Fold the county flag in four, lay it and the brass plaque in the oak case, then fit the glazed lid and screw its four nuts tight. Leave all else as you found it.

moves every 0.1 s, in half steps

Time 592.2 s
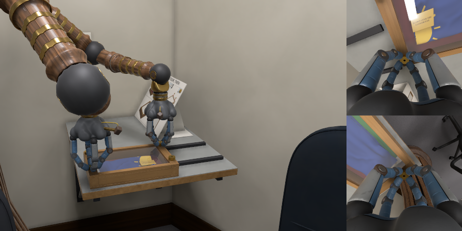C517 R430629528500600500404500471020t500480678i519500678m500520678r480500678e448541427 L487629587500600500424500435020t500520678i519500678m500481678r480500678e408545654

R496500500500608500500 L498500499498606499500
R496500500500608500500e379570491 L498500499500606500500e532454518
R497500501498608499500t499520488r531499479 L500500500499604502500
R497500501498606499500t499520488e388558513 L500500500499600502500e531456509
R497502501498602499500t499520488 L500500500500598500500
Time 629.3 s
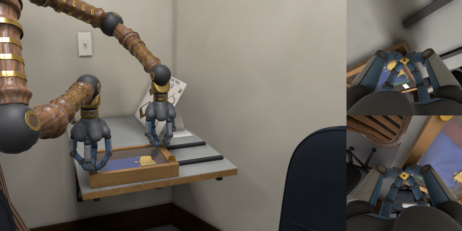C517 R430630528499600500600501499020t500480678i520497678m504519677r481502677e413560425 L487630587500600501583500556020t500520677i518497677m496480677r479503677e427514659

R498496499500556500500i472505481m495474483r525495484e540482496 L498496499498556499500i475507483m507526483r527496483
R497496501500556500500m492474483r524492484e535486498 L497496501500556500500
R498496499501552498500i472509481m490475483r524489484e528488500 L497494501500554500500i475510484m510526484r527493483
R498494499501548498500i473510482r525487483e526488499 L496496500500548500500
R498494499500542500500i474511482m489475483e528486500 L496496500500542500500i475512484m511526483r527491483
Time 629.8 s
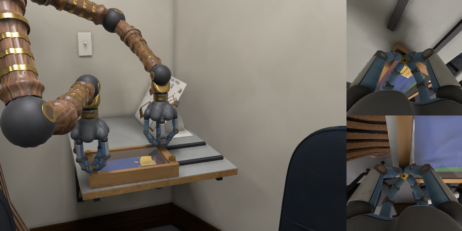C517 R430630528500600500590500456019t500480677i519494677m505519677r480505677e422556424 L487630587500600500599500515020t500520677i518496677m495481677r480505677e430509659

R497496501500526500500i474512483m488475484r526486483e521490501 L497496503500526500500
R498496499 L497496503500510500500t499481489i474515483m513525484r525488484
Rt501519488i474514483m487475484r526484482 Lt499481489i474516482m514525484r525486484
hold
Rt501519488i474515483m486476484r527483482 L497498501t499481489i473517482m515525484r525485484
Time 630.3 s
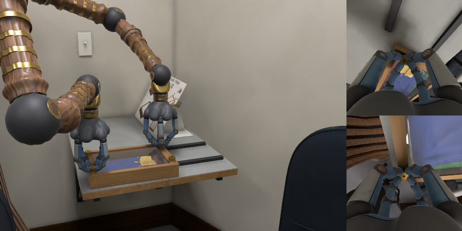C517 R430630528500600500584500446019t500480677i518502677m505519677r479496677e425554424 L487630587500600500600500503019t500520677i519496677m495481676r481506676e430508658

Rt501518489m485475483r528493482
Rt501518488i476503484r528495482 Lt499481488i473518481m516525483r524484484
Rt501516490i479499486m488473482r521510487 Lt499483489i472510480m516528481
Ri488494492m493470479r516517490 Lt500487492i482486488m511531480r515493490
Ri493494496m494470480 Lt500490494m498531481r513507492
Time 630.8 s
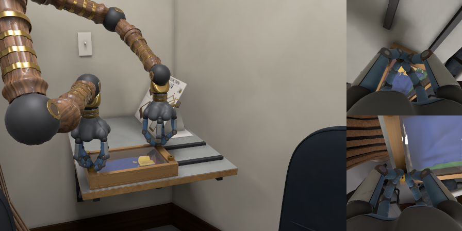C517 R430629529500600501584501446015t500486674i507508671m498521678r488484671e425554424 L486629585500600500600500503016t500512673i511514672m502476678r492493670e431508658

Rt500512493m494471481 Li483486489
Rt500506496i496498498m497481489r510505494 Lt500495496i490492494m499520489r508504495
R492502493497498501500t500500499i500501500m499497499r501502499 L503500516t500500499i499499499m504502499r501500499
R492502493497496501500t500497500i501502500m500501500r498500500 L503500516503496499500t500503500i502500500m504498500r499499500
Rt500497500i502502500m499502500r497501500 L503502516502494501500t500503500i503500500m504497500r498499499
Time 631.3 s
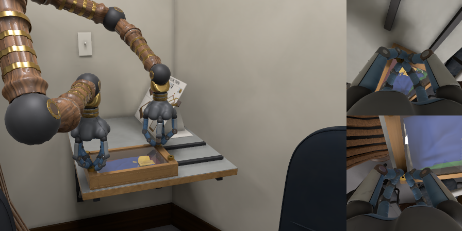C517 R430628528500600501585501447018t500485674i509506671m500522678r484485672e425554424 L487629586500600500600500503019t500513673i516513673m496474679r489493671e430508658

R493504497498482499500t500497500i502502500m498502499r497501500 L502502511500488500500t500504500i502500500m504498500r499500499
R494504498498452499500t500497500i502501500m498502499r497501500 L499502508501472498500t500504500i503499500m504499499r499501499
R496504499497426501500i502501500m498501499r499501500 L498502506501458498500m505500499
R498502499499414502500m498501500 L498502506502450501500m506501499
R498500499500410500500m499500500r501500500 L499500504502446501500i499500500e494514498
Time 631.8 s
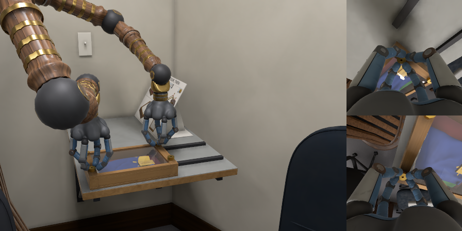C517 R429629528500600500600500500024t500481674i512508671m497524677r482484671e441546426 L487629587499600500593501536026t500517673i519512672m502472679r487491670e428511659

R498500499500410500500r502500500 L499500504500446500500t500499500r501503500
R498500499500410500500t500501500r503501500 L497500503500446500500i498501500m502501499
R500500500500410500500t500502500m501500500r503502500 L497500501501446498500m500501499e494516500
R500500500499424502500r503502500 L498500499501456498500
R502500501500458500500t500503500r503503500 L498500499500476500500m498500500
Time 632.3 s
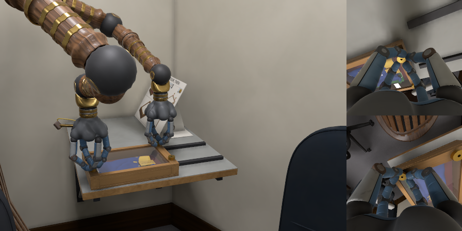C517 R429629528500600499573501569024t500481675i512508671m498524677r484482671e465530435 L487629587500600500568500573025t500517673i518514673m504473678r488494670e426515660

Rt500501499r503504500 Li498500499m498501500r500499500
hold
Rr502505500 Lt500499500i497500499
R503502503t500492504i509492508m502499502r493519508 Lt500506505i505486506m498502501r490507508
R505504504500502500500m502493501r498518507 L497498501500502500500t500500505i500486506m498507501r495507508
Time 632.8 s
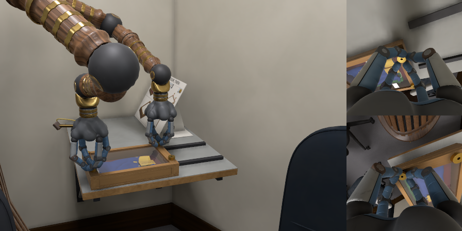C517 R429629528500600499571501570027t500478676i516504675m499524679r485483672e466529436 L487629587500600500568500574026t500520676i519512675m501474678r484496674e426515660

R507506505i506493506m502491501r499518507 L496498500500504500500t500498505i498486506m498510501r498506507
R507508505503502499500i498498502m500495500r496517506 Lt500498502i506490503m499500500r500502503
R504510506503504499500m500500499r497517505 L497504497498504499500t500499499i498490499m500506497r501500499
Rt500506498i492500496m500490495r501517501 Lt500493494i485491491m501516490r512500492
R504510506503514499500t500514493i482500488m500478487r512517494 L498502499500504500500t500485490i472493484m501526485r521500485
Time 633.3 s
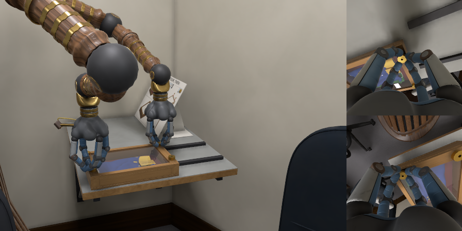C517 R430628527500600498574501567025t500475678i515500678m501519679r487483673e466529436 L487629587500600500570500571019t500516677i523507679m499477679r485500676e426515660

R502510505503542499500t500521488i474500480m499468479r522517486 L498500499500508500500t500482488i466493479m501531480r525500482
R502510505503560499500t500518490i477500484m499471481r521517488 L496498499500512500500m502532481r524500484
R500510504503558499500t500510494i488500492m497480488r516517492e442542474 L496498499500512500500t500484490i469491481m502532480
R499512504503548499500t500502499i490502494m496485491r515517493 L496498499498512499500i470490481m503533479r522498486
R499512504503542499500t500502499i489502493m495484490r517516492 L496498499498512499500i470489481r521497487
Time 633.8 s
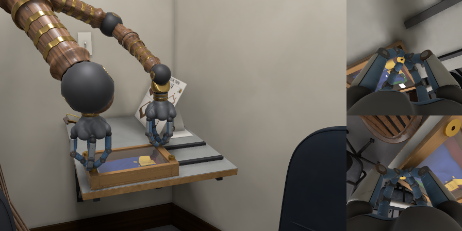C517 R430628528499600499595501530009t500485673i510498674m506513676r483485675e453538429 L487629587500600500576500565017t500514676i520509678m497478678r489503674e427514660

R499512504501540498500t500503499i488502493m494483490r519515491 L496498499500512500500m504533479r518496488
R499512504501536496500t500504498i487503492m493481489r520514490 L496500499500510500500
R499512504503528497500t500505497i486503491m492480488r522513488 L496500499500506500500m506533479r518495488
Ri485503490m492480487r523512487 L494500498500504500500
Rt500506496i484503489m491479486r525512486
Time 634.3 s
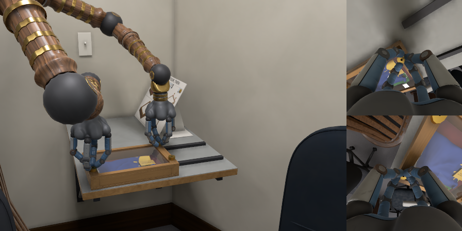C517 R430628528499600499600501504008t500485673i511497674m509513676r482489676e445544427 L487629587501600500581499559017t500514676i520508678m496478679r489503674e427514660

R500512504503502499500t500507496i482503488m491478485r526511485 Li469490480m508533479r518494489
Ri482503487m491477484r527511484
Rt500508495i481503486m491476483r528511483 Lt500486491m508533478r517493489
Ri480503486m491475483r529512483
hold
R497500501500500500500 L497498501500500500500t500487492i468490479m509534477r517492489
hold
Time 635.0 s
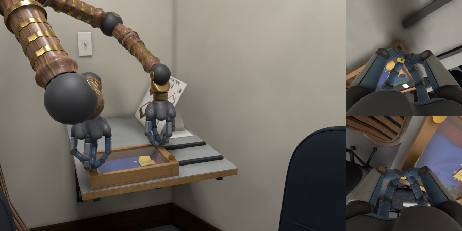C517 R430628528499600498600501504007t500487673i511497674m509513676r482489677e445544427 L487629587501600500580499559017t500513675i520508678m496477679r489502674e427514660

Ri479503485m491475482
hold
Rr528511482 Lt499488493i467490478m510535476r516492490
hold
Rt500502499i487503492m491482489r521511489 L497500501
Rt500496502i495503497m490491495r513511494
Rt500490504i504503502m490500500r504511499 Lt499489493m511536475r515492491
R497500501500500500500t500490504i506503502m490501500r502511500
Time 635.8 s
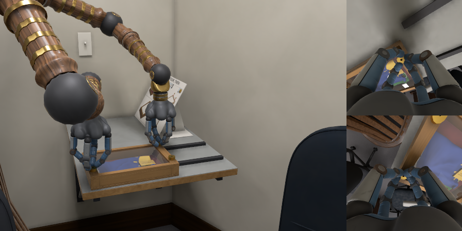C517 R430628528498600499600502504012t500483674i511498674m509514677r482490677e445544427 L487629587501600500580499560016t500513676i520508678m497477679r489501674e427514660

hold
hold
R503502499i501501501m492498499 Lt499490494i467489478m512536475r514492492
hold
Ri501501500m496499499r502504499
R502504501501498498500t500499501i505501501m496504501r498504500 Lt499490494i468489478m512537474r513491492
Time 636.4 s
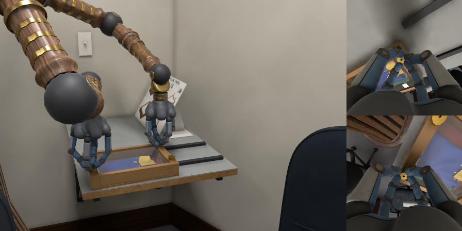C517 R429627528498600498600502504021t500476677i517500677m508516677r481492678e445544427 L487629587501600500580499560017t500513676i520508678m497477679r489501674e427514660

Rt500498502i509500502m496509502r494504501 Lt499490494m513537474
R500502500501498498500t500497501i510500502m496511502r492505501 Lt499491494
R501504498501472498500m495511502r492506502 Lt499491494i468488478
R501504498501430498500t500499500m495505500r493506501 Lt499491495r512491493
R501502498500400500500r496507501 Lt499491495m513537473
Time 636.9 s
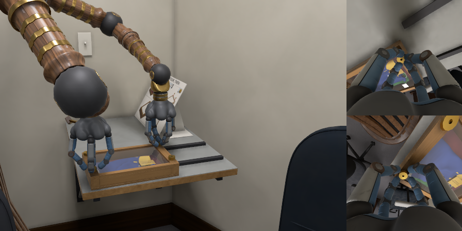C517 R430628527500600499596501529036t500473679i527500679m502528679r472497679e453539429 L487629587501600500580499560017t500513676i520508678m498477679r489500674e427514660

R498500499500388500500m498500500r500504500 Lt499491495i467488478
R497500501500384500500r501501500 Lt499491495
R496500500499384502500r502499500e604406586 Lt499492495
R497500501499386502500 Lt499492495m512538473
R498502499499386502500r501500500 Lt499492495
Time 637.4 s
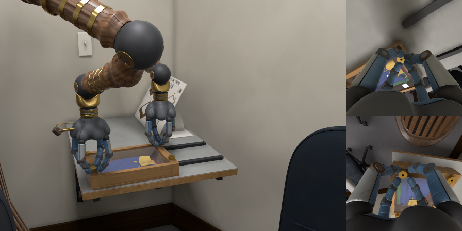C517 R430629527501600499518501598036t500473679i528500679m500528679r472500679e481515450 L487629587501600500580499560017t500513676i520507678m498477679r489500674e427513660

R497502501499390502500e554434578 Lt499492495i467487477r511491493
R499500502500400500500e522470532 Lt499492495
R498500499500414500500e503496499 Lt499492496r511491494
R496500499500448500500m501500500e498502493 Lt499493496
R496500499500482500500 Lt499493496
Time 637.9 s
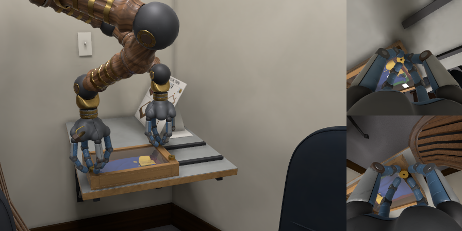C517 R430629527502600500439501579035t500473679i528500679m499527679r473500679e487508459 L487629587501600500580499560017t500513676i520507678m498477679r489500674e427514660

Lt499492495
Lt499492495i467486477
Rt500503500i497500500m500498500r503500500 Lt499493495
R499500502500502500500t500508500i492500500m500492500r508500500 Lt499493496
R499498502500504500500t500507500i494500500m500494500r506500500 Lt499493496
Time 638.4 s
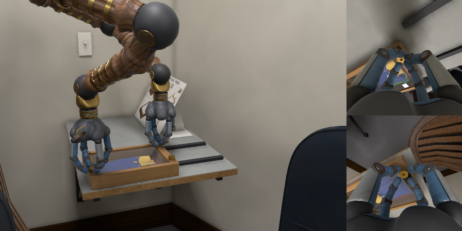C517 R430629527501600500439501579031t500475679i525500679m500525679r475500679e487508458 L487629587501600500580499560017t500513676i520507678m498477679r489500674e427514660

Rt500507496i489500494m500489494r511500494 Lt499493496
R497500503500502500500t500513490i479499486m500481487r519500487 Lt499493496
R497500503500504500500t500519486i472499480m500475482r525500481 Lt499493496i466485477
R497498503500510500500t500516490i477499485m500482488r519500487 Lt499493496m511538473
R497496501500538500500t500515492i479499487m500484490r517499489 Lt499493497
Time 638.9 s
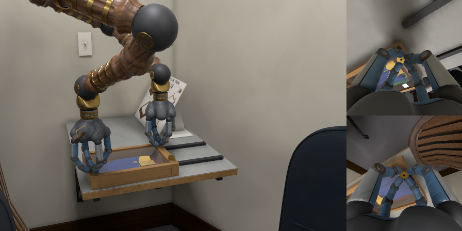C517 R430630527501600500443501582020t500478677i521501677m500518675r482501675e486509457 L487629587501600500580499560017t500513676i520507678m498477679r489500674e427514660

R497494501500572500500i478499486r518499489 Lt499494497
R497496501500590500500t500516491i476500485m499482489r519498488 Lt499494497
R497496501501596498500i475503485m496481488r520495488 Lt499494496r511492494
R497496501501598498500t500517490i474507484m493479487r520491488 Lt499494496
R499496502501594498500i477511485m490480487r520487487 Lt499494496i466484476
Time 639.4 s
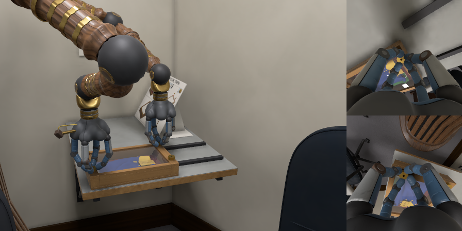C517 R430630527500600499520501598019t500478677i519494676m507517674r483509675e468527437 L487629587501600500580499560017t500513676i520507678m498477679r489500675e427514660

R499496502498578499500m489481488r520483487 Lt499494496
R499496502498560499500t500518489i482512488m489484489r521479486 Lt499494496
R498498499501548498500t500520488i486507491m490488493r521478486 Lt499494497
R499502497501544498500t500522486i491505495m492489493r520476486 Lt499494497
R498504495498540499500i487500492m499486491r519478488 Lt499495497
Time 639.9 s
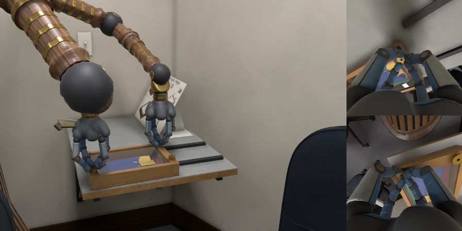C517 R430629528500600500570500571016t500477677i511500671m501512672r484511674e452539428 L487629587501600500580499560017t500513676i520507678m497477679r489500675e427514660

R497504497498534499500t500519488i487500491m499489493r517475488 Lt499494497
R495504496498520499500r516473489 Lt499494497
R495504496 Lt499495497r512492493
Rm497490493r514473490 Lt499495497
Rt501519489i486505490m497489492 Lt499495497
R497498501500500500500 L497498501500500500500t499495497
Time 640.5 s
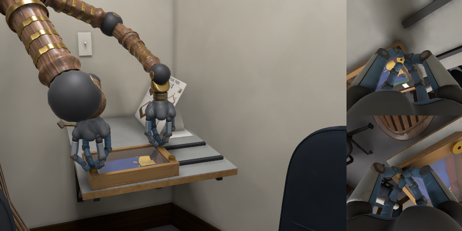C517 R431629528500600499581500559015t500477677i511498671m503512671r486512673e447543427 L487629587501600500580499560017t500513676i520507678m497476679r489500674e427514660

Rt501519489i487502491m497489493r513473491 Lt499495497
Lt499495497
Rt501519489m497491494 Lt499495497
R497498501 L497498501500500500500t499495497
Lt499495497
Rt501520489m498487491r513475491 Lt499495497
Lt499495497
Rt501519489i487504491m498491494r514476490 Lt499495498i466487477m509537474r511495494
Rt500509495i494503496m499496497r507493496 Lt499498499i483496491m504519490r505496497
R498500499t500499500i501500500m500501500r501500500 Lt500500499i500500501m500500501r500499500
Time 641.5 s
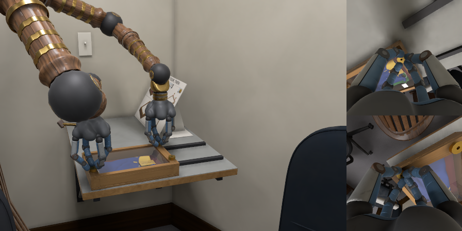C517 R431628528500600499580501559015t500477677i510498671m502512671r485512674e447543427 L487629587501600500580499560018t500514677i520508678m497476679r489500675e427514661

Ri502499500m500502500r499500500 Lt500501500i501500500m501499500r499500500
Rt500498500i503499500m499502500r498499500 Lt500502500i502499500m501498500r498500500
Rt500498500i503500500m499503500r497499500 Lt500502500i502499499m501499499r498500500
Rt500497500i504500501m499504501r496499501 Lt500503500i503499499m501498499r496500500
Rt500491501i514501504m499514504r487496503 Lt500512501i510496500m502492499r485499502
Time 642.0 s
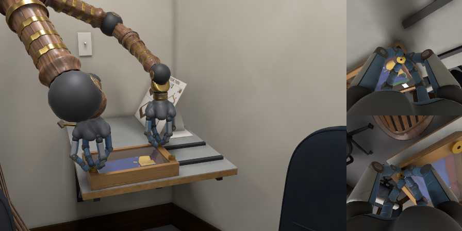C517 R431629528500600499581501559024t500472677i514497671m501516672r482512674e447543427 L487629587501600500580499560025t500517676i524507678m497473679r486501675e427514660

Rt500489501i517502506m499516506r484496504 Lt500517502i514494501m503486499r476499504
Rt500494501i516502506m499515506r486491504 Lt500515502i510495501m503490500r481499504
Rt500499501i510502505m499510504r492492503 Li505496500m502496500r490500502
Ri506501502 Lt500503501i501498500m501502500r498500501
Ri503501501m500503501r498497501 Lm500503500
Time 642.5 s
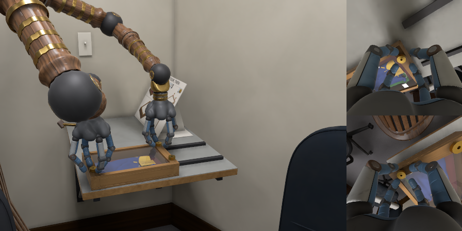C517 R431629528500600499581501559048t500465679i533500678m500533678r466501679e447543427 L487629587501600500580499560051t500534679i535500679m500464679r466500678e427514660

Lt500501500
Ri501500501r499499500
Rm500501500
Ri501500500
R496486499 L497486501500502500500
R495468496 L497466501
R495452496 L497450501
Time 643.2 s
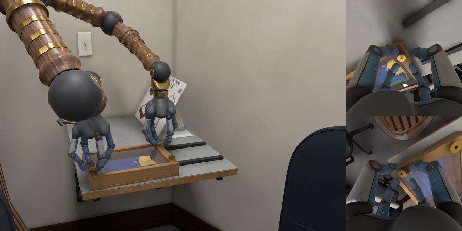C517 R431625527500600499581500559050t500465679i535500679m500534679r465500679e447542426 L487625587501600500581499559050t500535679i535500679m500465679r466500679e427512661

R494442498 L497444501
R508442484 L481440510
R531448458 L457442524e481462544
R549462433497500501500 L432452538
R556476421 L415466545
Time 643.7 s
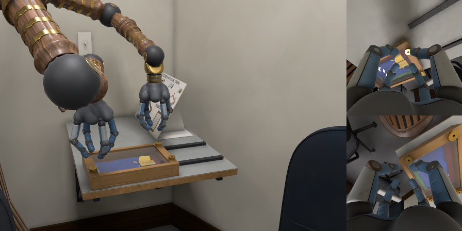C517 R437612519500600499581501559050t500465679i535500679m500534679r465500679e448531417 L479611592501600500581499559050t500535679i535500679m500465679r466500679e422503672

R559484418 L409476549
R559484418 L408480551
R551486427 L421482545e449480549
R541490443 L438488534e462480537
R526494465 L462492522
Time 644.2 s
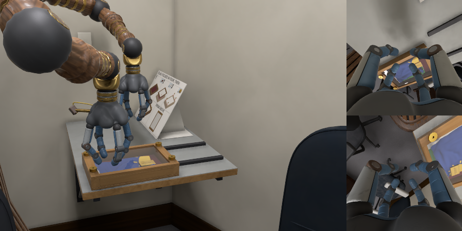C517 R451608498499600499581501559050t500465679i535500679m500534679r465500679e440511399 L458605604502600500581499559050t500535679i535500679m500465679r466500679e407498688

R509498486 L483498511
L495500502r499500500
hold
hold
hold
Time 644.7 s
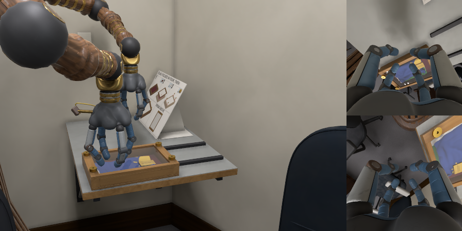C517 R453608496499600498581501559050t500465679i535500679m500534679r465500679e440510398 L456605605501600500581499559050t500535679i535500679m500465679r465500679e406497689

hold
hold
hold
hold
hold
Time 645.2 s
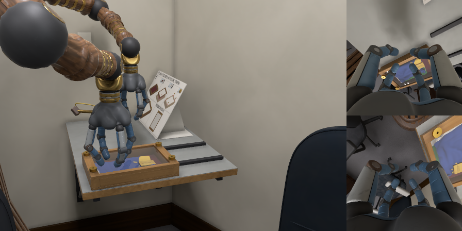C517 R453608496499600498581501559050t500465679i535500679m500534679r465500679e440510398 L456605605501600500581500559050t500535679i535500679m500465679r465500679e406497689

hold
hold
hold
hold
hold
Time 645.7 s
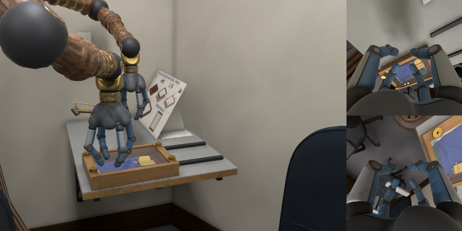C517 R453608496499600498581501559050t500465679i535500679m500534679r465500679e440510398 L456605605501600500581500559050t500535679i535500679m500465679r465500679e406497689

done
